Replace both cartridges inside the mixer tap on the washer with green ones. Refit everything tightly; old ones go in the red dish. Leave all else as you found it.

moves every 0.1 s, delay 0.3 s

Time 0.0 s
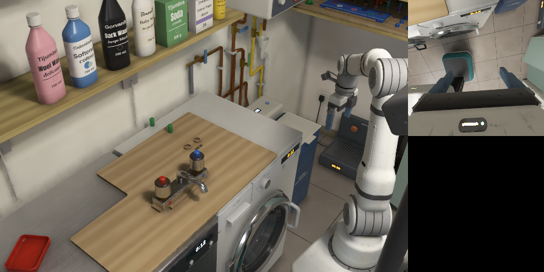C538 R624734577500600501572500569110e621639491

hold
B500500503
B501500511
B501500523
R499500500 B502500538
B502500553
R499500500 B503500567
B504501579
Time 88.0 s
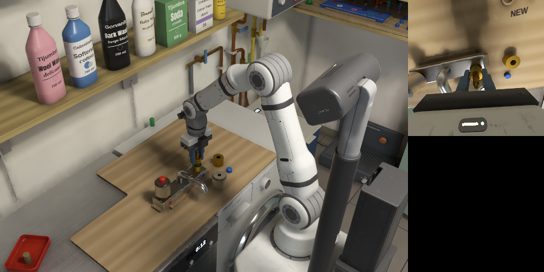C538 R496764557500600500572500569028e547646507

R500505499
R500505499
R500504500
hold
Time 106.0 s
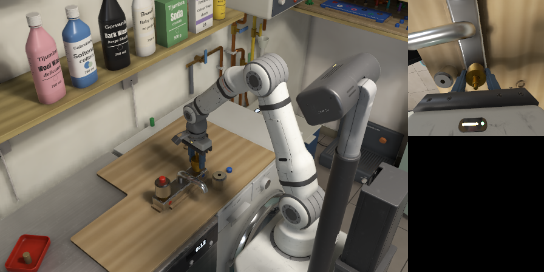C538 R496768558500600500430500571041e545647509

R500500500500558499500
R500500500500558499500
R500500500500558499500
R500500500500558499500
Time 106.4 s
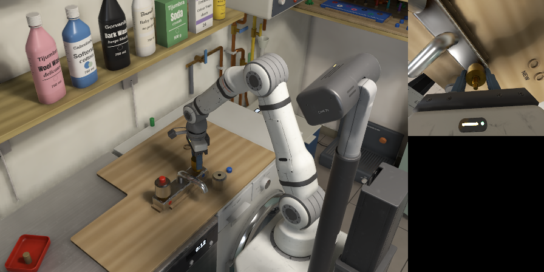C538 R496768558500600500478500598041e545647509

R500500500500558499500
R500500500500558499500
R500500500500558499500
R500500500500558499500
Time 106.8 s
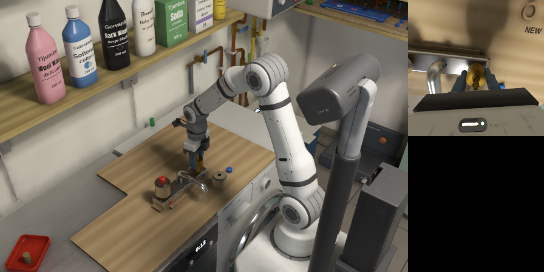C538 R496768557500600500555500583041e545647509

R500500500500557499500
R500500500500557499500
R500500500500558499500
R500500500500558499500
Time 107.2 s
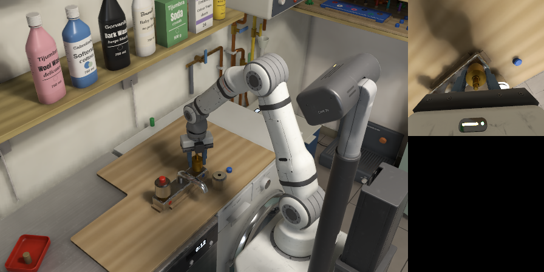C538 R496768557499600500598501517041e545647509

R500500500500558499500
R500500500500558499500
R501500500500558499500
R501500500500558499500
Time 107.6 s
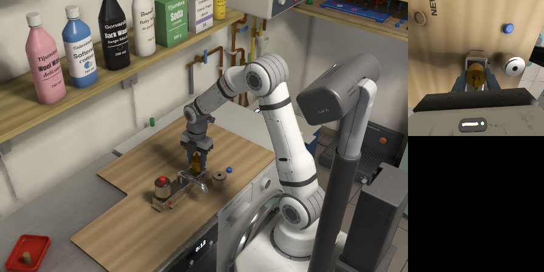C538 R496768558499600500581501441041e545647509

R501500500499558499500
R500500500499558499500
R500500500499549499500
R500499500499529499500
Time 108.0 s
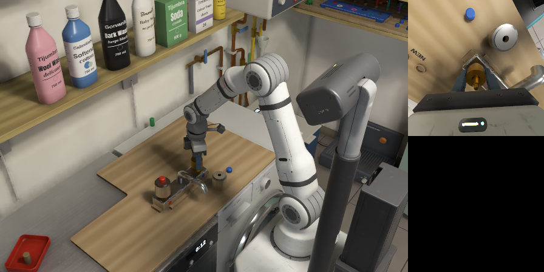C538 R496768558499600501513501401041e545647509

hold
hold
hold
hold
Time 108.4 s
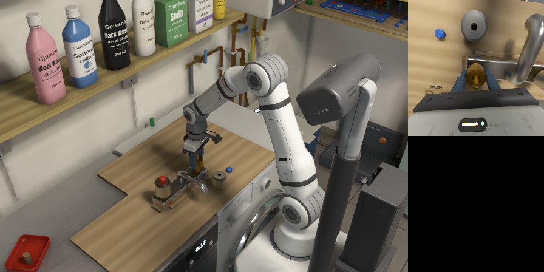C538 R496768558500600500451500413041e545647509

R500499500500500500510
R500499500500500500509
hold
hold
R501501499499498500500
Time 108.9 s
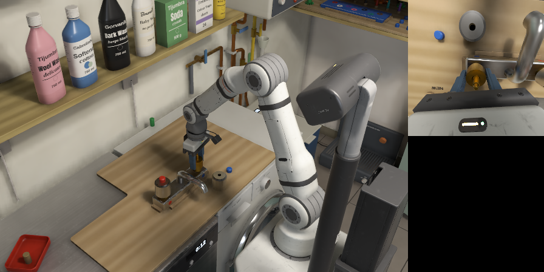C538 R496768558500600501450500414048e545647509

R501500499499482500500
R500500500500461500500
R499500500500446500500
R500500500500442500500
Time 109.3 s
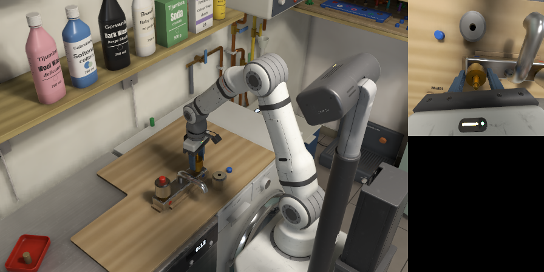C538 R496768557500600500452500412050e545647509

R500500500500442500500
R500499500500443500500
R500499500499443500500
R500500500499442500500
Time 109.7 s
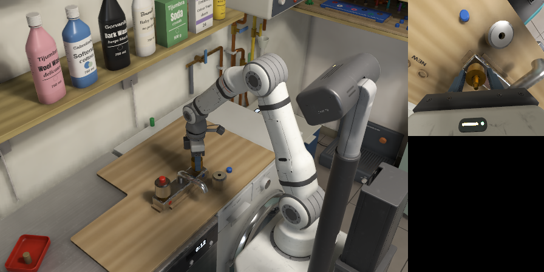C538 R496768557500600500523500403050e544647509

R501500500499442500500
R500500500500442500500
R500499500500442501500
R500500500499442501500
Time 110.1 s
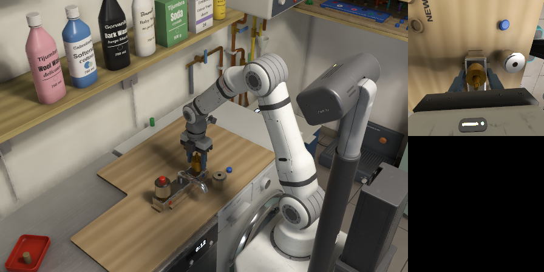C538 R496768557500600500586500449050e544647509

R501500500499442500500
R500500500500443500500
R500500500500443500500
R500500500500442500500
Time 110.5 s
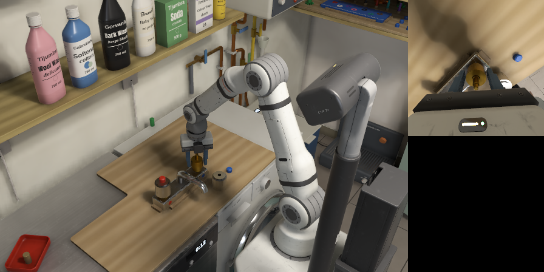C538 R496768557500600500596500527050e545647509

R500500500500442500500
R500499500499442500500
R500499500499442500500
R500500500500442500500
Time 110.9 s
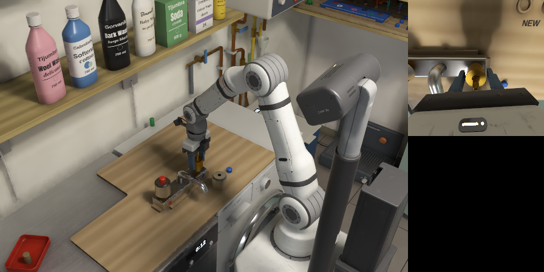C538 R496768558500600500547500588050e545647509

R500500500500442501500
R500500499500444500500
R500500500500461500500
R500500500500482500500
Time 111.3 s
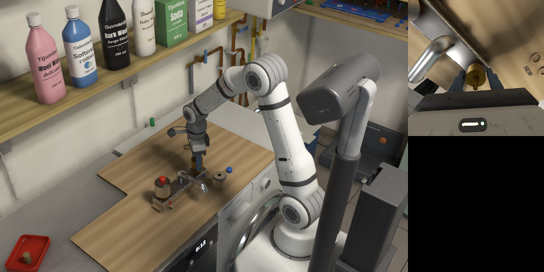C538 R496768558500600500469500595050e544647509

hold
R501499500500500500460
R500500500500500500460
R500500500500500500460
